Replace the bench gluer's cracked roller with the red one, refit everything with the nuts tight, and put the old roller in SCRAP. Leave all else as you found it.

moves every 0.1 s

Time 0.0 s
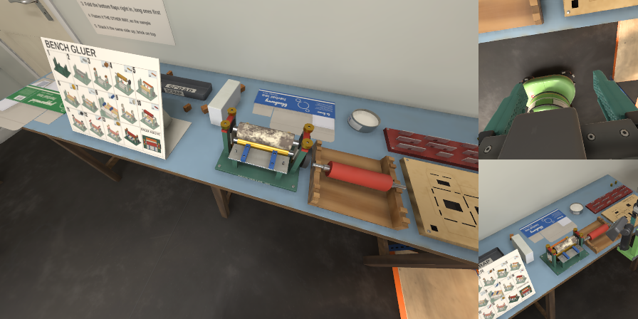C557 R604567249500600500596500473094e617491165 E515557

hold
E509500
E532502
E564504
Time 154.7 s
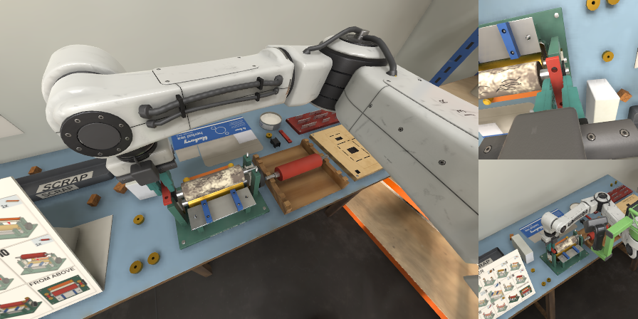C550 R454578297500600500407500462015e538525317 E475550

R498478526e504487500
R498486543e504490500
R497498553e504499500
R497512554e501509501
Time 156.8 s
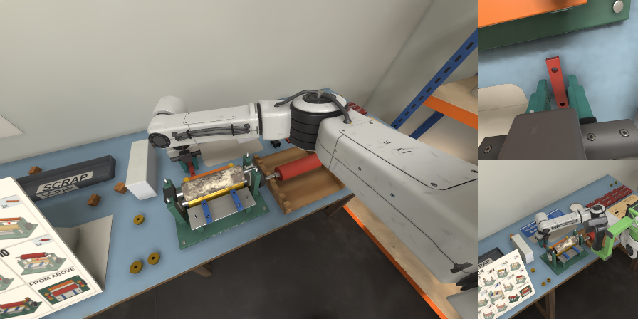C550 R452618340500600500407500463028e534546315 E475550

R500490499
R500478498500500500504
R500464494
R501454488e508475505
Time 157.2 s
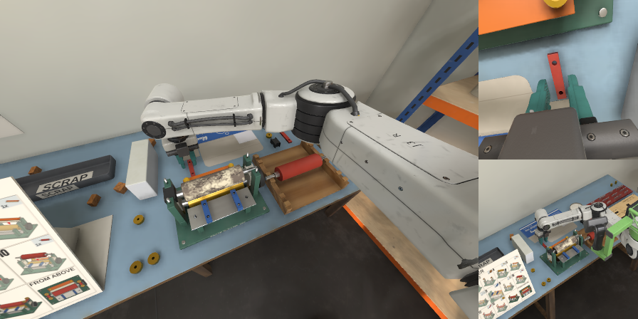C550 R452607338500600500407500463028e535542316 E475550

R501448479e509471505
R501448473e506470504
R502451467
R502453463
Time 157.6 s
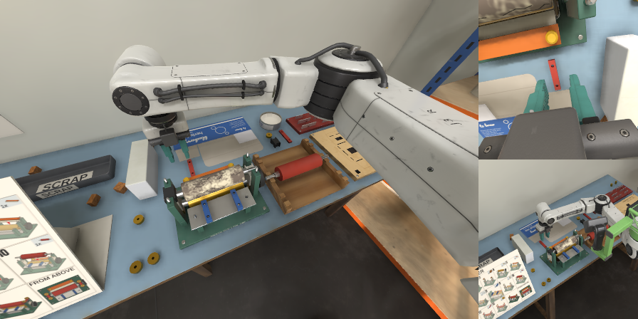C550 R453585326500600500407500463032e538530318 E475550

R502457458500499500500
R502462455e499478499
R503474452e498482499
R503487452499500499500e496490499
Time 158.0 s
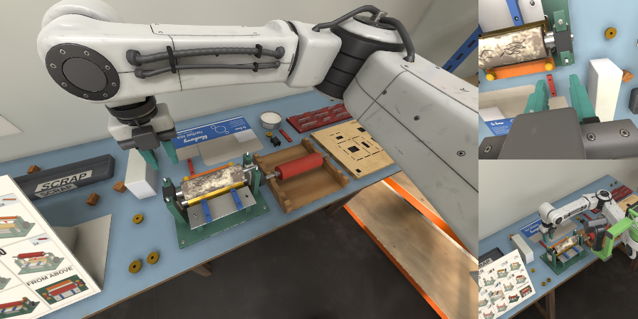C550 R454571307499600501407500462032e539521317 E475550

R502508461e496504500
R501528473e495516500
R501530486
R500525494
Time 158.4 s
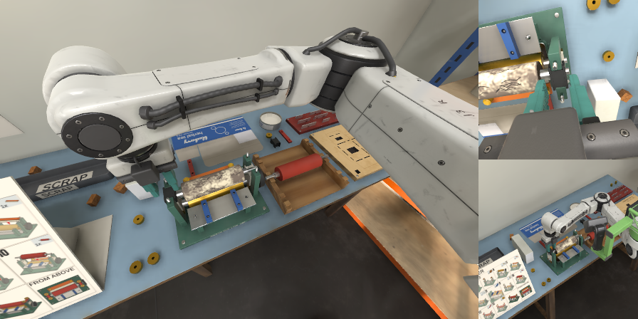C550 R454581297500600500407500462032e537525318 E475550

R500519499
R500515500500500500468
R500507500
hold
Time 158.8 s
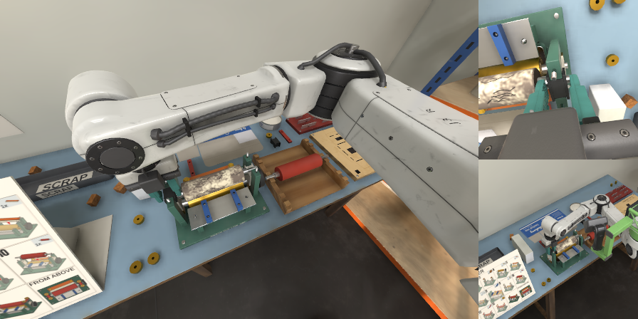C550 R454586297500600500407500462029e537530317 E475550

hold
hold
hold
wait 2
R500493500
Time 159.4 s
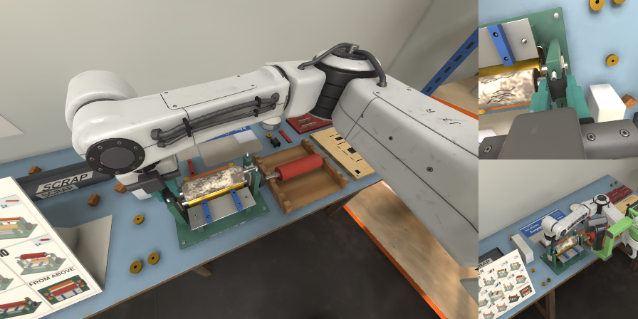C550 R454586297500600500407500462024e537530317 E475550

R500485500
R500479499
R497479498e496484499
R489487493
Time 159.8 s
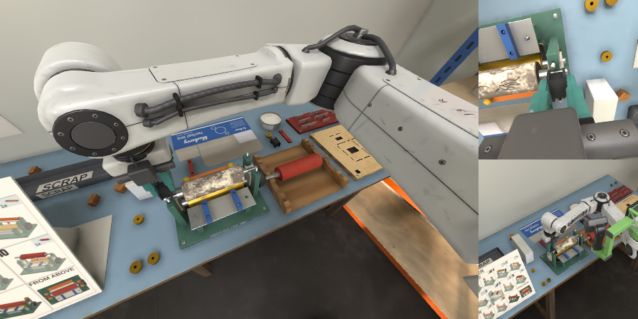C550 R453578296500600500407500462024e537525317 E475550

R479498487
R470514481
R465527478
R465536478e464519488
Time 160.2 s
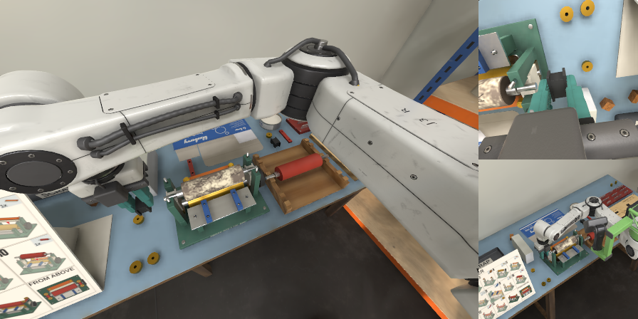C550 R440585288501600500407501462024e524527314 E475550

R468541480e468522487
R473545484e473525487
R478547487e480526488
R486542491e486524490
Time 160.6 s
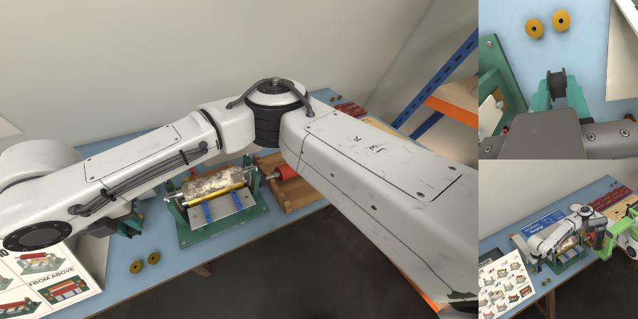C550 R429604282501600500407501462024e511538309 E475550

R493535495e493521493
R497525499e497514496
R499515500500500501510
R500507500500500501508
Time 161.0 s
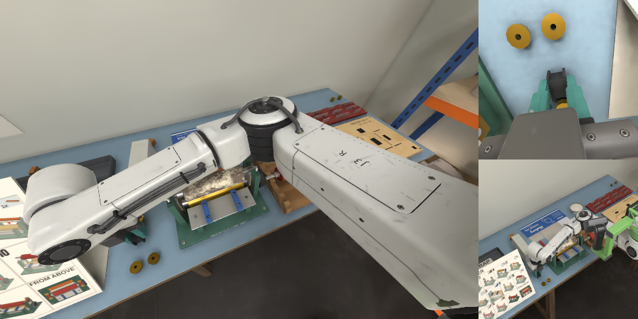C550 R428614281500600500407500462024e509544307 E475550

R501502500
hold
hold
hold
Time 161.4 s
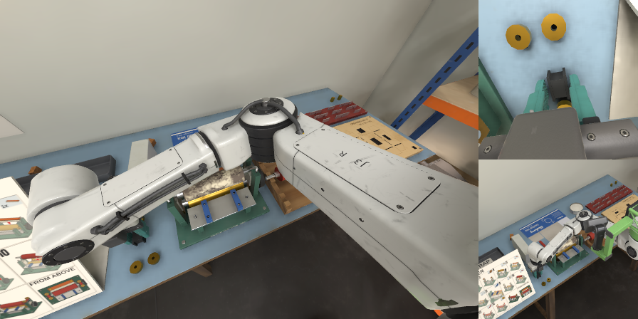C550 R428614281500600500407500462032e510545307 E475550

hold
hold
R500491500
R500481500500501500531
R501470501500505500500
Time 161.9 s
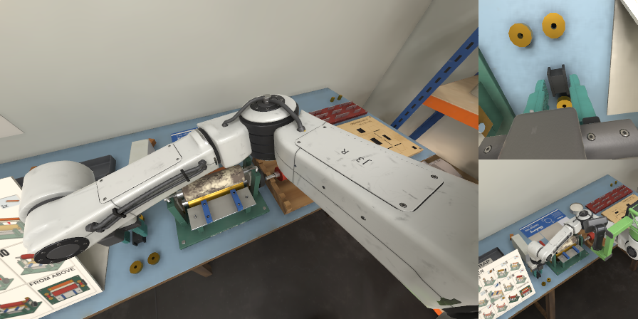C550 R428610281499600500407500463032e510543307 E475550

R502464500500510499500
R505456502500518499500e503474505
R509450504500526500500
R516448508500531500500
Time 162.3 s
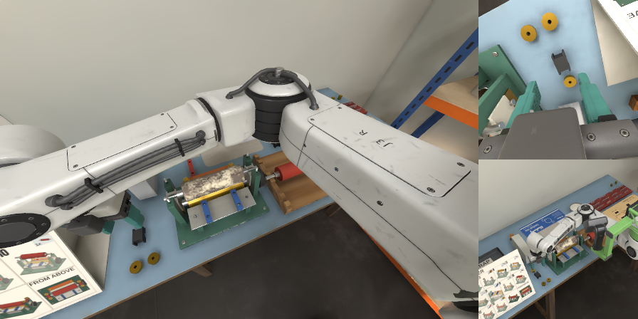C550 R430592282500600500401500487060e512533309 E475550

R523450512499533500500
R531457517499533500500
R539466520500533500500e538476513
R546478523500534499500
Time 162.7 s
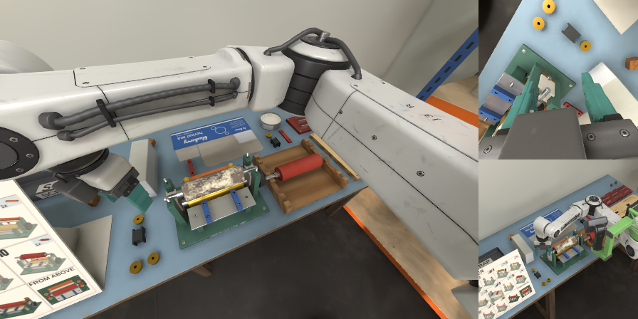C550 R443574288499600500406499535063e525523315 E475550

R549488525500534499500
R550499527499534499500
R549506526500533500500e554502506
R544512523500529500500e550505503
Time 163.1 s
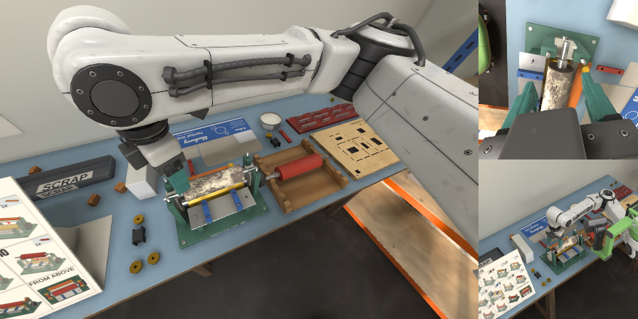C550 R464572299500600500435500576063e548522318 E475550

R536515518500524500500e539505500
R527515514500517499500e529507499
R521515511500512499500
R515516508500508500500
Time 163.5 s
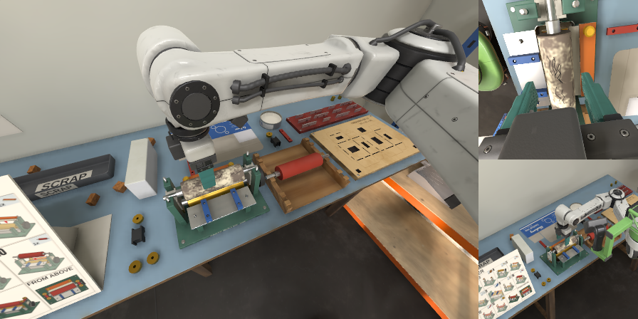C550 R477577306500600500458500591063e562524318 E475550

R511519505500504500500
R506521502
R502522500500500500500
R500521500
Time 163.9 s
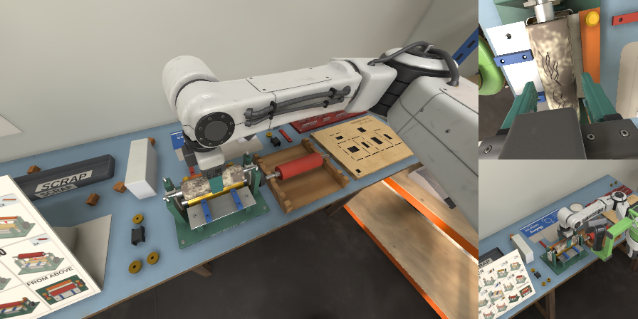C550 R480586307500600500462500592063e565530318 E475550

R500518500500500500460
R500510500500500500460
R500503500500500500460
hold
